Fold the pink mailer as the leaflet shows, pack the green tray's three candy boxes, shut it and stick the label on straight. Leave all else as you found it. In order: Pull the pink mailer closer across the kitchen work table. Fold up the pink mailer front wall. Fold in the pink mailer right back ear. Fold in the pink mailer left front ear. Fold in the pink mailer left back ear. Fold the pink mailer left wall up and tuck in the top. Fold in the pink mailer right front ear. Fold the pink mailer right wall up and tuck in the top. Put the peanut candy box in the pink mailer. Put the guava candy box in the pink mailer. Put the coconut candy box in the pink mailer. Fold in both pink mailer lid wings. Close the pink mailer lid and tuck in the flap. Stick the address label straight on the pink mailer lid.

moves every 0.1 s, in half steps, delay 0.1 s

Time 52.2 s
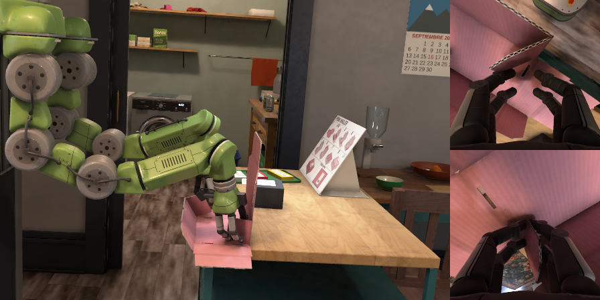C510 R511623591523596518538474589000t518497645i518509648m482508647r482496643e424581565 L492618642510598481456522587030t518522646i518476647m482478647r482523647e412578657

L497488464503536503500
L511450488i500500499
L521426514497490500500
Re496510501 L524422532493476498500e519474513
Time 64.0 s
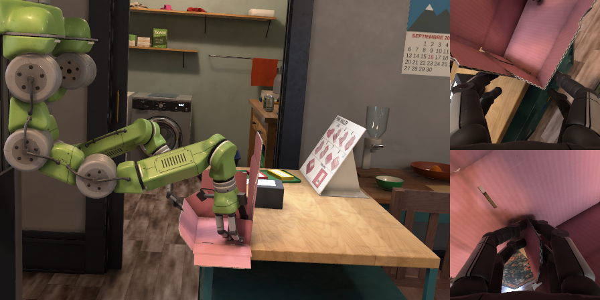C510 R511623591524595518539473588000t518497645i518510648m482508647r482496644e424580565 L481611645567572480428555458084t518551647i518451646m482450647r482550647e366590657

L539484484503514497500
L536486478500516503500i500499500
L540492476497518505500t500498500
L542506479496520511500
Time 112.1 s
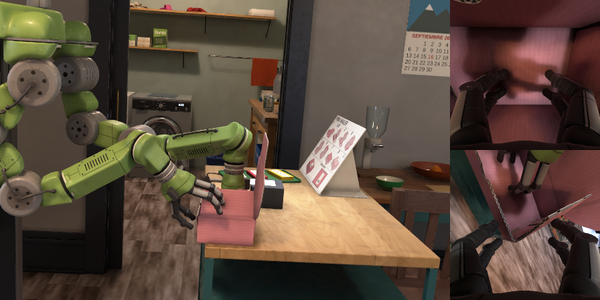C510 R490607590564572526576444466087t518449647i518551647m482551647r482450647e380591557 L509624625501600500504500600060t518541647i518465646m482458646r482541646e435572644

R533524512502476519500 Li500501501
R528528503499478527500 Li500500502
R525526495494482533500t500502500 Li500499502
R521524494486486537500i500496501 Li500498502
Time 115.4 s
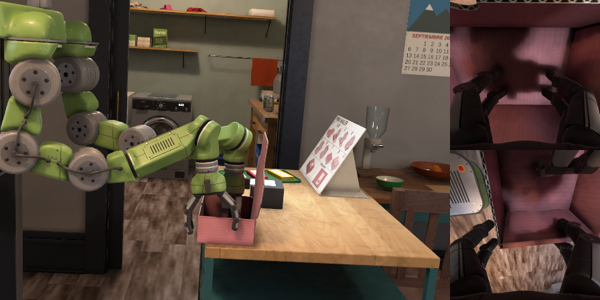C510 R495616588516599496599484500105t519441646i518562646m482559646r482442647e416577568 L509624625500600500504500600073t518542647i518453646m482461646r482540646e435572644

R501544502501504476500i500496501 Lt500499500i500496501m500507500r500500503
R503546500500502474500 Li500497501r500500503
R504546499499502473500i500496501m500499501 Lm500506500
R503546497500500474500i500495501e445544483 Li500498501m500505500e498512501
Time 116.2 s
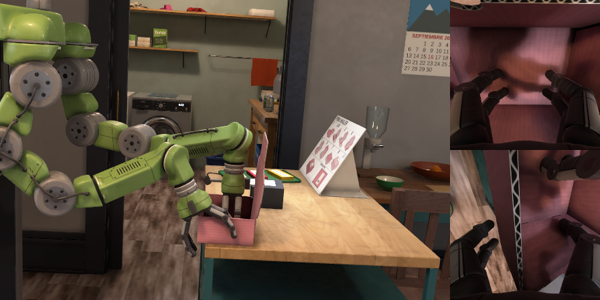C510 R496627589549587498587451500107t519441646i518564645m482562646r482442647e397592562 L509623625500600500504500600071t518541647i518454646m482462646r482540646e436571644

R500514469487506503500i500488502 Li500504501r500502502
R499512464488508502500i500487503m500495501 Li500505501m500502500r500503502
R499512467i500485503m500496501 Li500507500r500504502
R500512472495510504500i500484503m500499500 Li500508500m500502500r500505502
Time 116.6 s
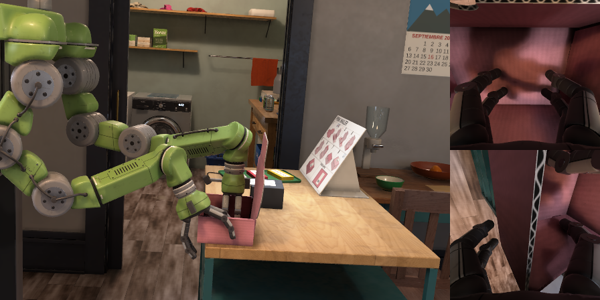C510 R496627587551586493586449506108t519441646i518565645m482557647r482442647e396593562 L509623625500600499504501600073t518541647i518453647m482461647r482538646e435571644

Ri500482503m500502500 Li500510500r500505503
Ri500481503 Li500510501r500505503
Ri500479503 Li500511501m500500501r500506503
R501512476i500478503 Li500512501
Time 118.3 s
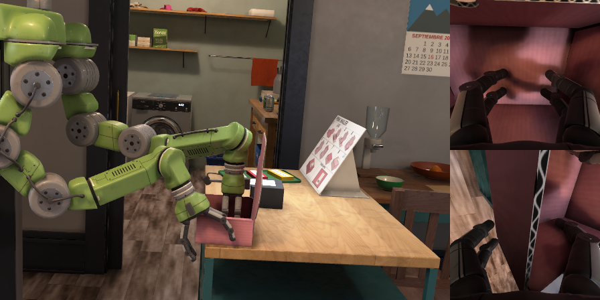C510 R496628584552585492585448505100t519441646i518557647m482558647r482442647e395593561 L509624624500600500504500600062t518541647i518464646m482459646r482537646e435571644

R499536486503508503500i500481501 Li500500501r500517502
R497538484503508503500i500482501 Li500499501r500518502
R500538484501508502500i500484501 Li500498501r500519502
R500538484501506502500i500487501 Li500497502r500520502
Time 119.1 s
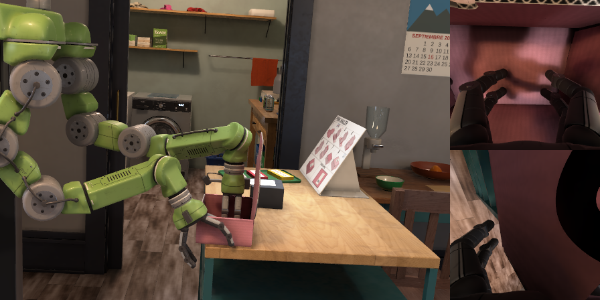C510 R495632584556583493583444501096t519441646i518553647m482558647r482442647e392595560 L509624625501600499504500600062t518541647i518463646m482459647r482537646e436571644

Ri500493502 Li500493502m500500501r500524501
Rt500503500i500492501 Li500492502r500525501
R499520493501504507500t500508500i500499500m500495499r500506499 Li500491501r500526500
R499488506503506513500t500513500i500501500m500489500r500511500 Li500490501r500527500
R500452513508506522500m500489500r500511500 Li500489501r500528500
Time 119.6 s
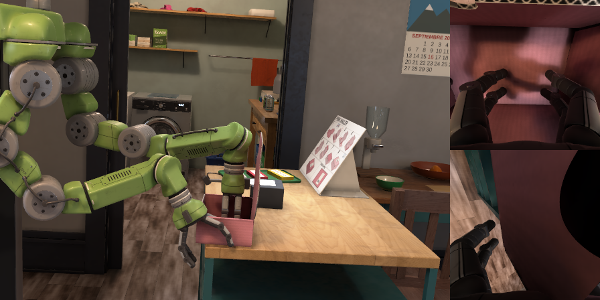C510 R495632585553584493584447502095t519445646i518555647m482557647r482443647e393594560 L509624625501600499504501600062t518541647i518463646m482459647r482537646e436571644

R501416514511506532500t500507500m500488500r500512500 Li500488502
R499404511510504541500t500504500i500501500m500489500r500512500 Li500487501r500526499
R498402507508502545500t500497501m500488500r500512500 Li500486501m500497501r500525499
R500412503504490540500t500492500m500488500r500512500 Li500485501
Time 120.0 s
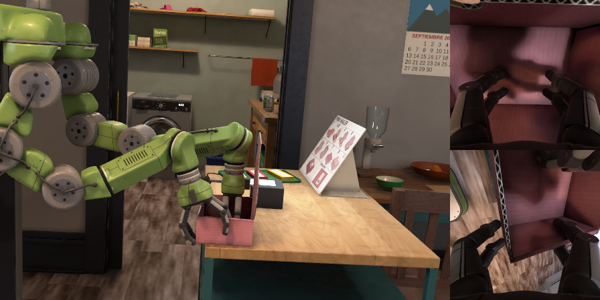C510 R493617587534594497594466496085t519454647i518555647m482543647r482458647e405586564 L509624624500600500505500600062t518541647i518463646m482461646r482542646e435571644

R502430499500476531500m500488500r500512500 L491548508502498509500m500497501r500520500
R507458497498454520500m500488500r500512500 Li500485501r500518500
R514486499498434510500t500507500i500496500m500497499r500503499 Lr500517500
R518500501498422504500t500505500i500501500m500500499r500500499 Li500486501r500515500
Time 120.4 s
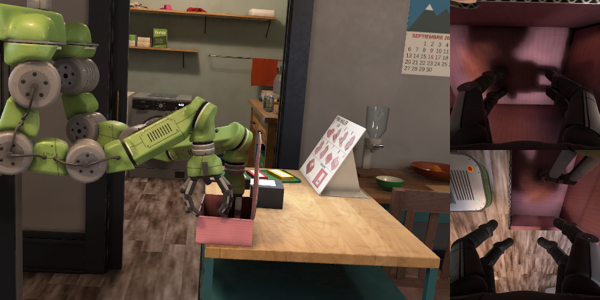C510 R492603587513599502598487514093t519447647i518556647m482529647r482472647e417570567 L509624624500600500505500600065t518541647i518460646m482459646r482547646e435571644

R518504501500420503500t500509500i500495500m500496500r500503500 Li500486501r500513501
R518504501498420501500t500511500i500491500m500496501 Lm500498502r500510501
R518504501498420501500t500512500i500489500e520492499 Lr500509501
R518504503497420500500t500512500i500489500m500498500r500502500e518488501 Lr500508501
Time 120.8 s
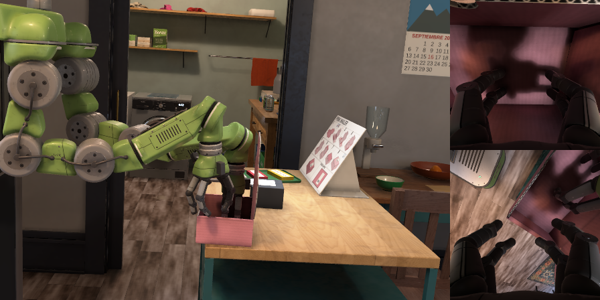C510 R495602587508599507575489565077t519457647i518551647m482525647r482475646e422570566 L509624625500600500505500600066t518541647i518459646m482459646r482548647e435571644

R518506503497420497500t500512500i500488500e514490501 Li500488501r500507501
R518514501497424493500t500512500i500488500e504500499 Lr500505502e498520501
R517516499497430487500t500505500i500488500m500499500 Lr500504502
R513530500498452488500t500504500i500488500 Li500490501r500503502
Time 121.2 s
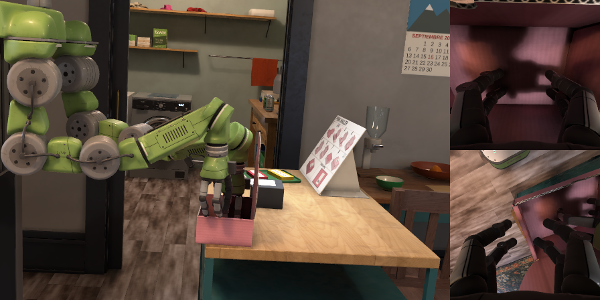C510 R498603587506599509527490596047t519473647i518536647m482523647r482477646e425569566 L509623625500600500505500600068t518541647i518457647m482458647r482548647e435571644

R508542504498476494500t500503499i500496499m500495499r500504499 Lr500502502
R507552505t500510497i500491497m500487496r500513496 Li500491501r500501502
R506554508t500501500i500496500m500501500r500500501 Lm500500501r500500502
R505538506r500496501 Li500492501r500499502
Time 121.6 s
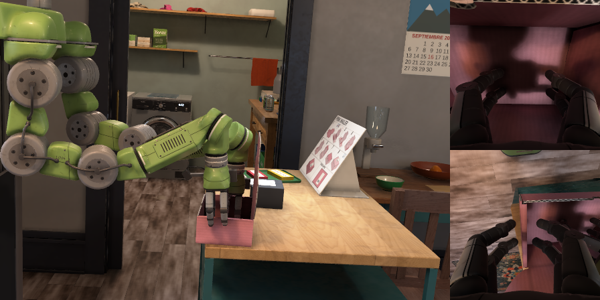C510 R499611587509599509503491600031t519480646i518526646m482518646r482482645e423575566 L509623625500600500505500600068t518541647i518457647m482458647r482547647e435571644

R504518502 Lr500497502
Ri500499500 Li500493501m500501501r500496501
Ri500499500 Li500494501r500495501
Lr500494501
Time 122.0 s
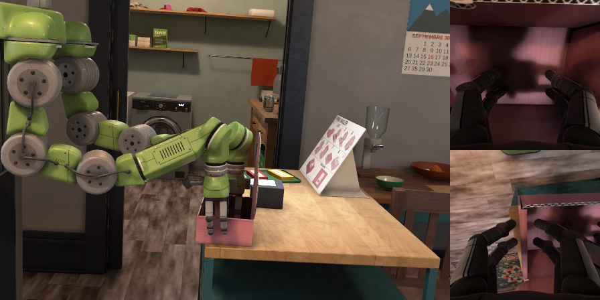C510 R499615588509599509504491599029t519478646i518523647m482522647r482478646e423578566 L509623625500600500505500600068t518541647i518456647m482458647r482547647e435571644

Li500495501m500502500r500493501
L506504501500500500500r500492501
Lt500501500i500496501r500491501
L503504500r500491500
Li500503500r500496500
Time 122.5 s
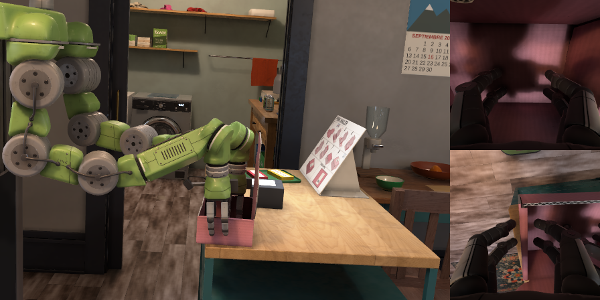C510 R500616588509599509504491599029t519478646i518523647m482523647r482478646e423578566 L510623625500600500505500600072t518541647i518453647m482459647r482542647e435571644

Li500504500
Li500505500
Li500506499r500498499
Li500506499
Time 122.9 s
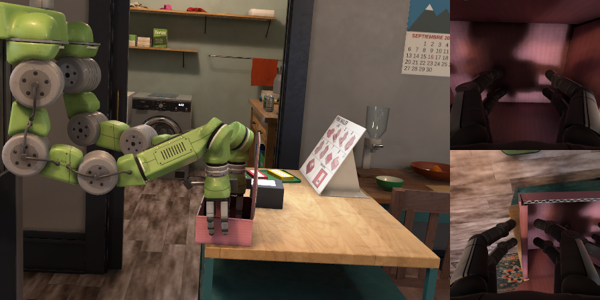C510 R500616588509599509504491599029t519478646i518523647m482523647r482478646e422578566 L510623625500600500505500600070t518541647i518455647m482459647r482541647e435571644

L498500501i500506499
L498498501
Li500500501r500501500
Li500498500m500499500
Rt500504500i500496500m500496500r500503500 Lt500503500i500495500m500496500r500505500
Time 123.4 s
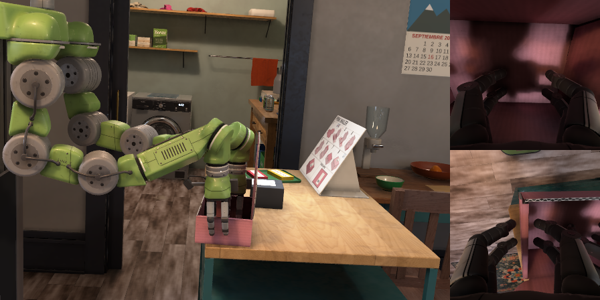C510 R500616588509599509504491599029t519478646i518523647m482523647r482478646e422578566 L510623625500600500505500600065t518541647i518460647m482459647r482540646e435571644

Rt500505500i500495500m500495500r500504500
Rt500505500i500495500m500495500r500504500
Rt500505500i500495500m500495500r500504500
Rt500505500i500495500m500495500r500504500
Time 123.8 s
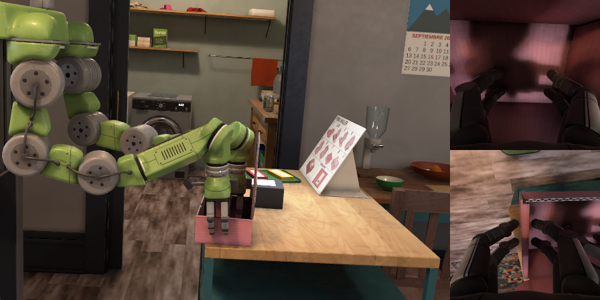C510 R500616588509599509504491599019t519483646i518518647m482518647r482481646e422578566 L510623625500600500505500600072t518544647i518456646m482456647r482544646e435571644

Rt500505500i500495500m500495500r500504500
Rt500505500i500495500m500495500r500504500
Rt500505500i500495500m500495500r500504500
Rt499500500i500498500m500495500r500504500
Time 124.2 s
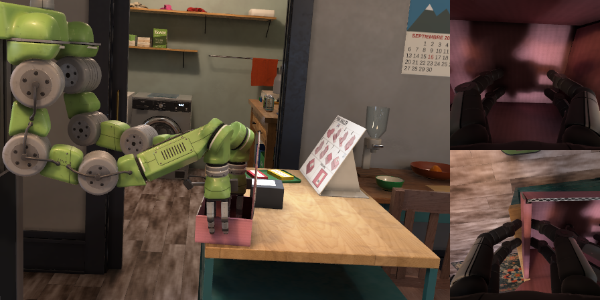C510 R500616588509599509504491599008t519489647i518513647m482512647r482486646e422578566 L510623625500600500505500600072t518544647i518456646m482456647r482544646e435571644

Rt500500499i500500499m500500499r500504500
Rt500503499i500497499m500497499r500501500
Rt500510496i500487495m500488495r500510496
Rt500516493i500478490m500479490r500518491
Rt500518491i500475487m500475487r500523488
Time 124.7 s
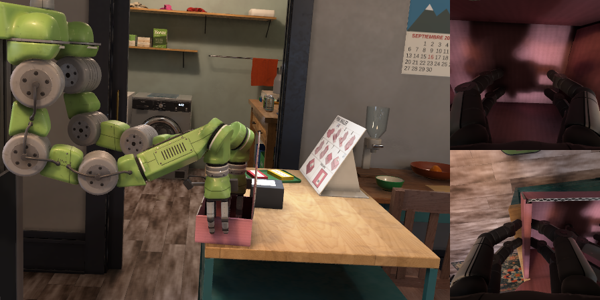C510 R500616588509599509504491599006t518490647i518511647m482511647r482489646e422578566 L510623625500600500505500600072t518544647i518456646m482456647r482544646e435571644

hold
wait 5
L496496501500500503500
L488486502501498507500
L479468499501498502500
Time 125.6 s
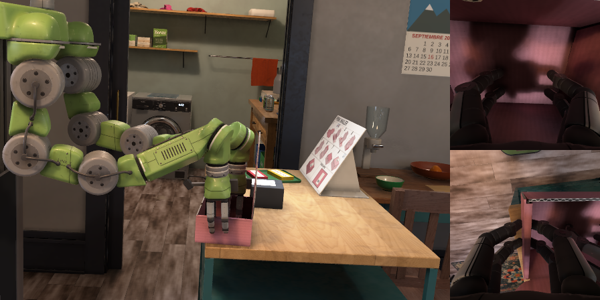C510 R500616588509599509504491599004t518491646i518510646m482509646r482490646e422578566 L509623625499600500505500600072t518544647i518456646m482456647r482544646e435571644

L465442492500500487500
L454420488500500477500
L455406492501500479500
L467408506500500487500
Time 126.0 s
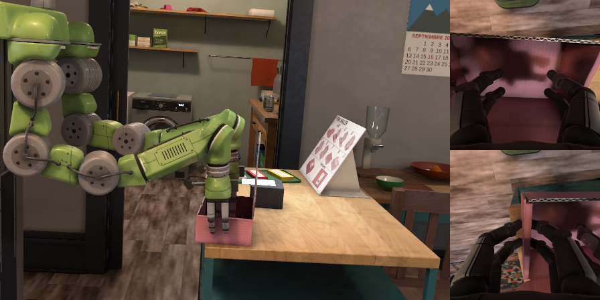C510 R500616588509599509504491599004t518491646i518510646m482509646r482490646e422578566 L504612624506600500504500600072t518544647i518456646m482456647r482544646e427570644

L478428530
L485452558500500503500
L490474583499500508500
L492486599502500512500
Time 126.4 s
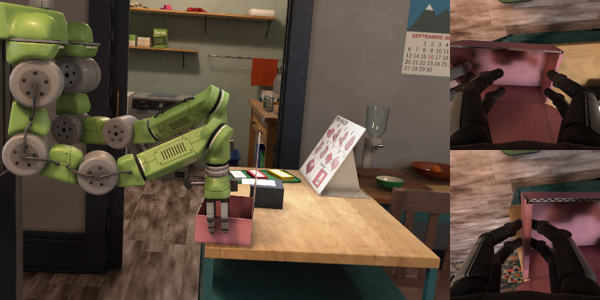C510 R500616588509599509504491599004t518491646i518510646m482509646r482490646e423578566 L498597629512599500504500600072t518544647i518456646m482456647r482544646e422564647

L493492603502500512500
R497498500502498499500 L492492602502500512500
R493498495502494499500 L489494601500500510500
R491500492500490500500 L489494601502502509500
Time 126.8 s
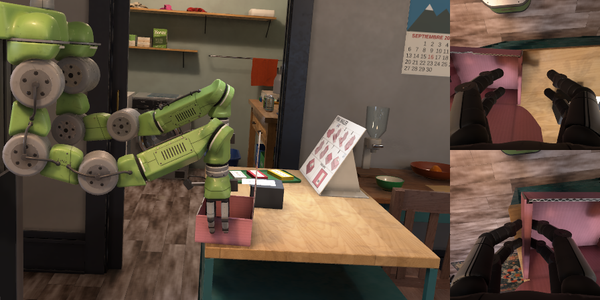C510 R500616588509599509503490599004t518491646i518510646m482509646r482490646e422578566 L497595651504600500504500600072t518544647i518456646m482456647r482544646e422560655

R490498490500488500500 L487498601502508506500
R491498492500488500500 L482502599503514503500
L480506599501516502500
L478506600502516499500
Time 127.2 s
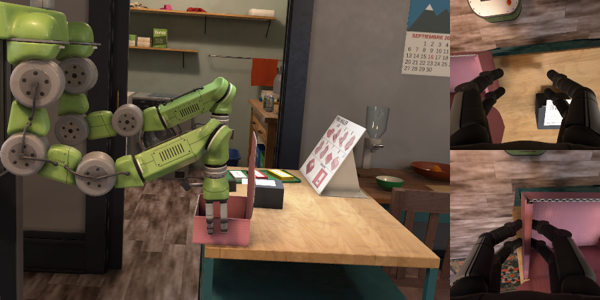C510 R498616586508599510495490599004t518491646i518510646m482509646r482489646e421578565 L494595672499600500510500600072t518544647i518456646m482456647r482544646e422558662

R499498498 L478504600502518499500
L478506600502518499500
L480504599502518499500
L478506597501518502500
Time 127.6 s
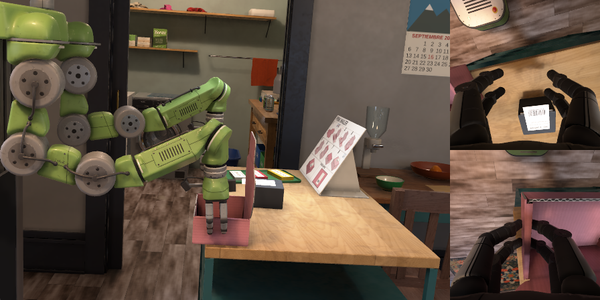C510 R498616586508599510495490599004t518491646i518510646m482509646r482490646e421578565 L490596694500600500523500597072t518544647i518456646m482456647r482544646e422560670

L478504597501518502500e504496540
L478504597502518499500e504490543
Re503500500 L478504597502516499500e503488542
Re503504500 L477506599502516499500e505486545
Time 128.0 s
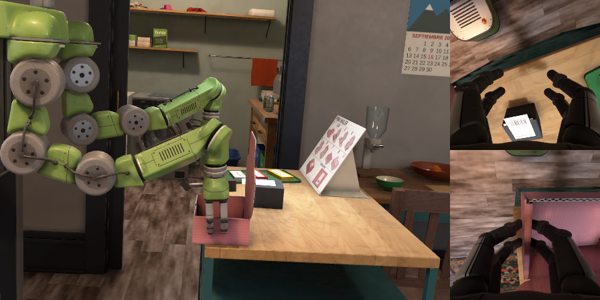C510 R498616586508599510495490599004t518491646i518510646m482509646r482490646e421578565 L486597715499600499536501593072t518544647i518456646m482456647r482544646e423560679

Re503504500 L478504600502518499500e507484546
L480504599502518499500e510492551
L480504599504518499500
L478504597504518499500
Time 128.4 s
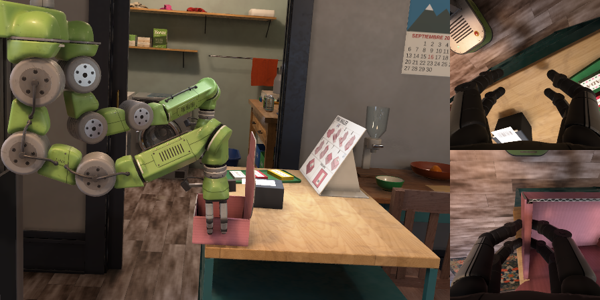C510 R498616586508599510495490599004t518491646i518510646m482509646r482490646e421579565 L482599736500600499547501588072t518544647i518456646m482456647r482544646e424557690

L480504596502518499500
L480504596502518499500
L481504598502518499500
L481504598503518497500
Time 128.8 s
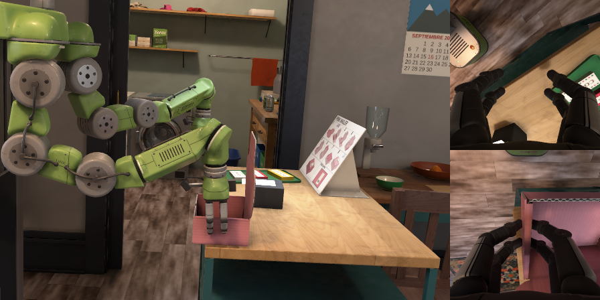C510 R498616586508599510495490599004t518491646i518510646m482509646r482490646e421579565 L478601757499600499559501581072t518544647i518456646m482456647r482544646e426556703

Rr500523488 L480504599503516497500
L481502585504514499500
L489498547
L497498513503504500500
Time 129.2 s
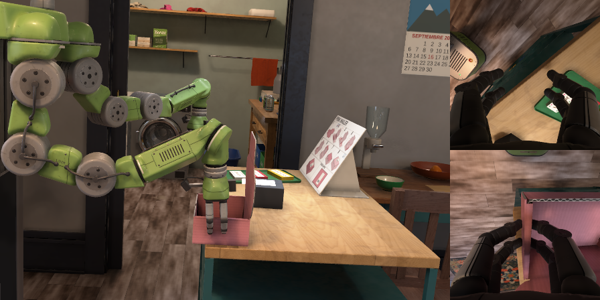C510 R498616586508599510495490599004t518491646i518510646m482509646r482490646e421579565 L473602778500600499568501573072t518544647i518456646m482456647r482544646e428550717

hold
L501496494502500499500
hold
L497498497
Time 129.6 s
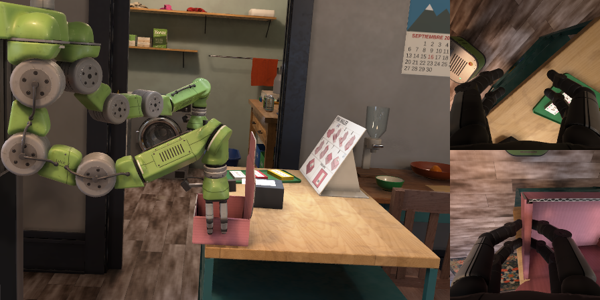C510 R498616586508599510495490599004t518491646i518510646m482509646r482490646e421579565 L473602780500600500569500572072t518544647i518456646m482456647r482544646e428550718

R496496498
R493494498
R492494496
hold
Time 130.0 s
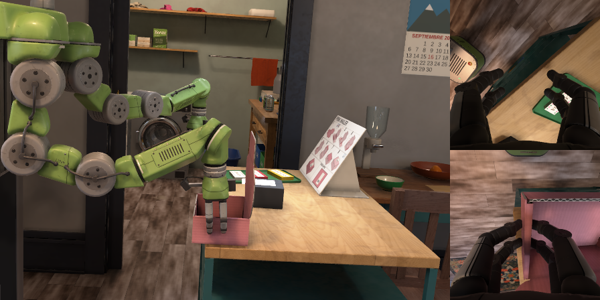C510 R498615586508599510495490599004t518491646i518510646m482509646r482490646e421579565 L473602780500600500569500572072t518544647i518456646m482456647r482544646e428550718

hold
hold
B500501499
B502507495
B505516488
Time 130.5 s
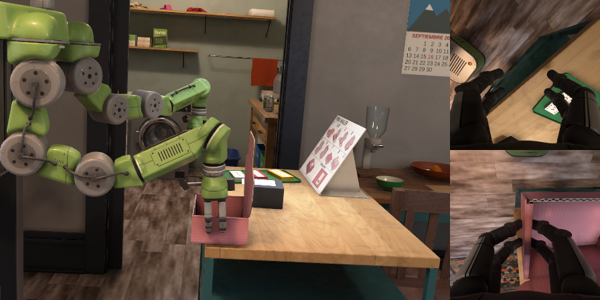C510 R497615586508599510495490599004t518491646i518510646m482509646r482490646e421579565 L473602780500600500569500572072t518544647i518456646m482456647r482544646e428550718

B508525480
B510533473
B513541468
B515548463
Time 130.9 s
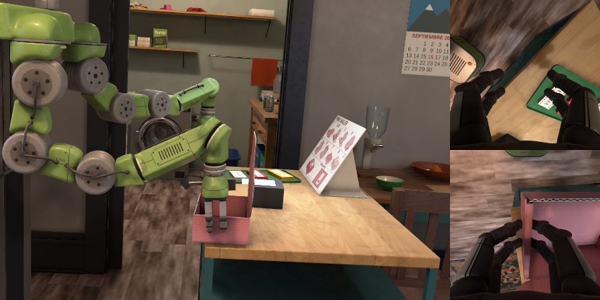C510 R498615588509599510500490600004t518491646i518510646m482509646r482490646e421579572 L485602783500600501573499568072t518544647i518456646m482456647r482544646e436550724

B517552459
B518556456
B518557455
B518558455
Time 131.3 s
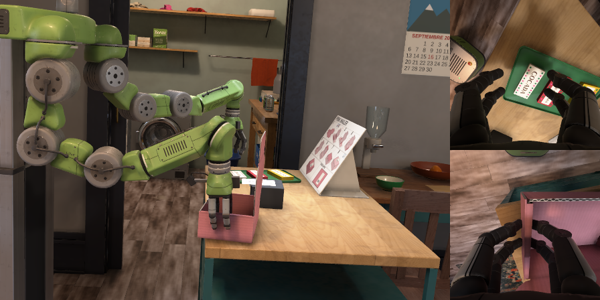C510 R502615595510599508512491599004t518491646i518510646m482509646r482490646e423579587 L511602790500600500580500559072t518544647i518456646m482456647r482544646e456550737

B518556456
B518553458
B516548461
B513543466
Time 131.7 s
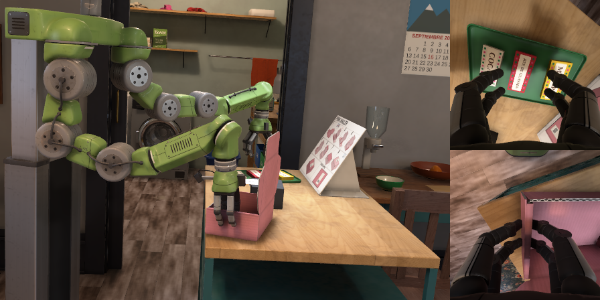C510 R506615602511599507524491597004t518491646i518510646m482509646r482490646e427579604 L541602794500600500587500548072t518544647i518456646m482456647r482544646e479550748

B511536471
B509528478
B506519485
B502510492
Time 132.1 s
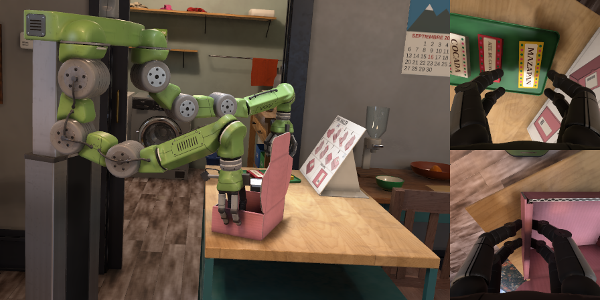C510 R510615605511599506533491594004t518491646i518510646m482509646r482490646e431579615 L561602794500600500591500541072t518544647i518456646m482456647r482544646e495550753

hold
Rt500516493
hold
hold
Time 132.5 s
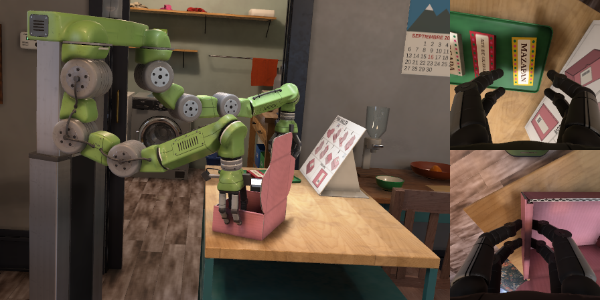C510 R510615605512599506534490593004t518491646i518510646m482509646r482490646e431579616 L564602793500600501592500539072t518544647i518456646m482456647r482544646e498550754

hold
hold
R497498500
hold
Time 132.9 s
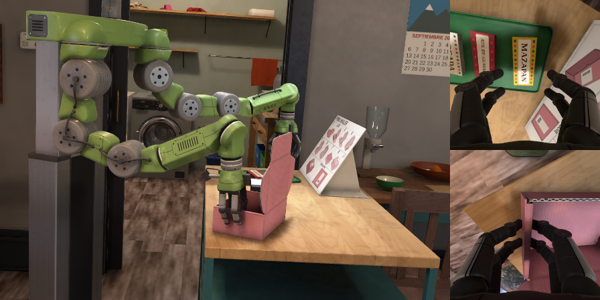C510 R510615606511599506534491594004t518491646i518510646m482509646r482490646e431579616 L564602793500600500592500539072t518544647i518456646m482456647r482544646e498550754

hold
hold
Rt500511495i500482492m500483492r500517492 L491532502t500498500i500502500m500502500r500498500
Rt500503499i500495498m500495498r500505498 L488566507t500496500i500506500m500506500r500494500
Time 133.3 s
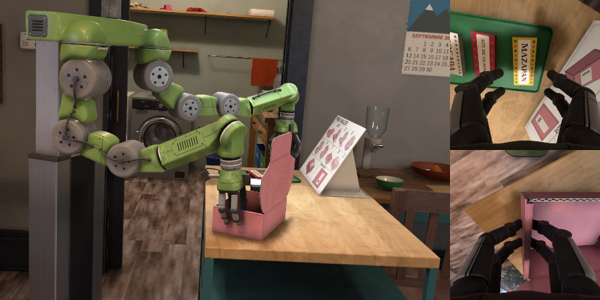C510 R510615605511599506534490593004t518491646i518510646m482509646r482490646e431579616 L564602793500600500592500539072t518544647i518456646m482456647r482544646e498550754

Rt500499500i500501500m500501500r500499500 L486582509t500498500i500502500m500502500r500498500
R497490500t500499500i500501500m500501500r500499500 L489572506
R496458495t500498500i500501500m500501500r500498500 L491558502
R494426489t500498500i500502500m500502500r500498500 L494542499
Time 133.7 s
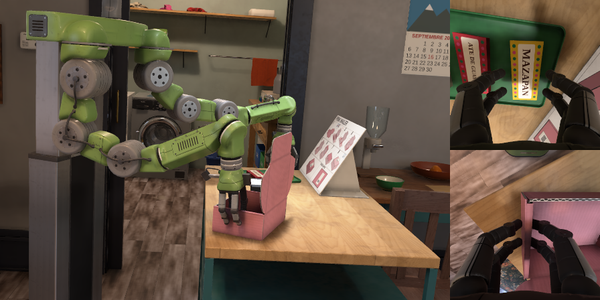C510 R510615606511599506534490594008t518489647i518513647m482512647r482488646e431578616 L562617795500600500592500539067t518542647i518459646m482459647r482541646e496558754

R491414482500496500500t500493499i500506499m500506499r500494499e509436492 L496522498
R486426470498488501500t500488499i500511499m500512499r500489500e507440489 Le501506502
R480456444497474503500t500486500i500513500m500514500r500486501
R473486419495462504500r500490501
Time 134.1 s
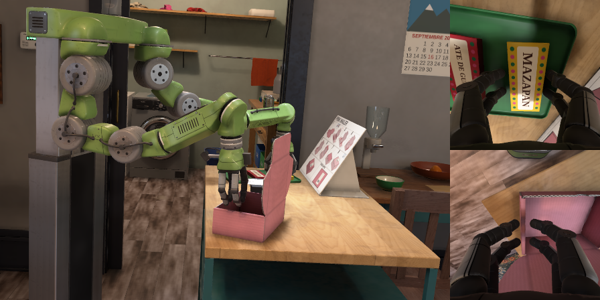C510 R509599602511599506531491595021t518481646i518518646m482517646r482482646e433567615 L562623795500600500592500539067t518542647i518459646m482458647r482541646e496559754

R471494407494456505500t500496500
R470498406494456505500
R469498407494456505500
R470498409494456505500
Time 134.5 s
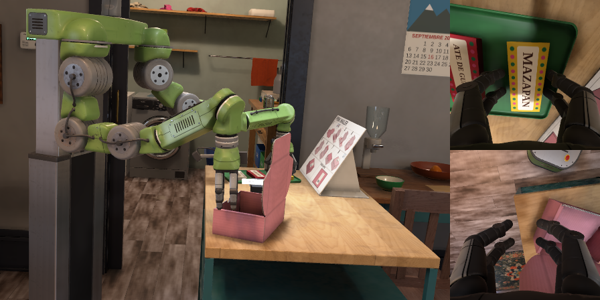C510 R503597584506600505501495600039t518472646i518527647m482527647r482472647e434564608 L562623795500600500592500539067t518542647i518459646m482458647r482541646e496561754

R470498409494456505500
R469498407494454502500
R469496407494454502500
R472498415493458503500
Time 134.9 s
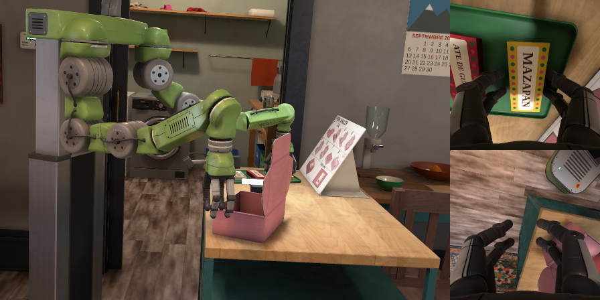C510 R497597564502600503469498595039t518472646i518528647m482528647r482472647e435562600 L562623795500600500592500539067t518542647i518459646m482458647r482541646e496561754

R482498445494474502500
hold
hold
R497498503500500500500
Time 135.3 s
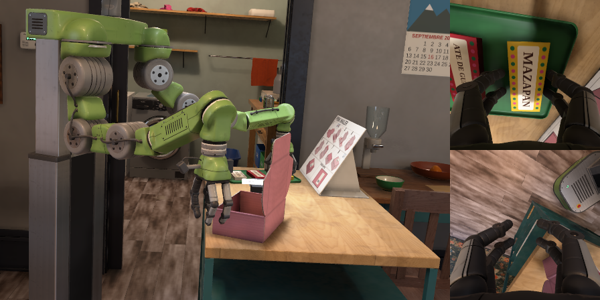C510 R493597552500600501451499587039t518472646i518528647m482528647r482472647e436562595 L562623795500600500592500539067t518542647i518459646m482458647r482541646e496561754

hold
hold
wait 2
L496496498
L493494501
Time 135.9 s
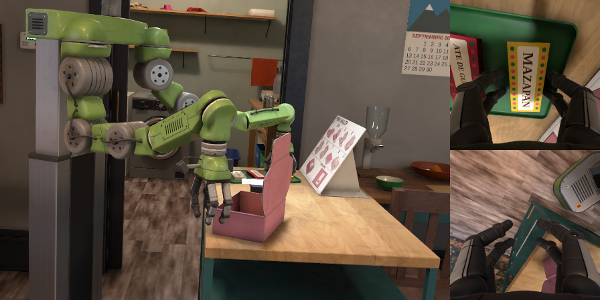C510 R493596552500600501451499587039t518472646i518528647m482528647r482472647e436562595 L562623795500600500592500539067t518542647i518459646m482458647r482541646e496561754

L490492500
hold
hold
hold
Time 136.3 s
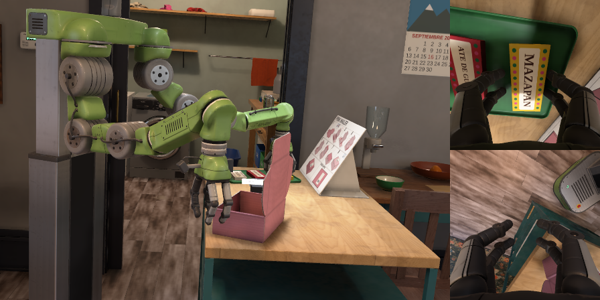C510 R493596553500600500451499587039t518472646i518528647m482528647r482472647e436562595 L561622795500600501592500539067t518542647i518459646m482458647r482542646e495562754

L502500499498502501500t500498500i500502500m500502500r500498500e506478501
L506504498t500495500i500505500m500505500r500495500
hold
Lt500495500i500505500m500505500r500495500
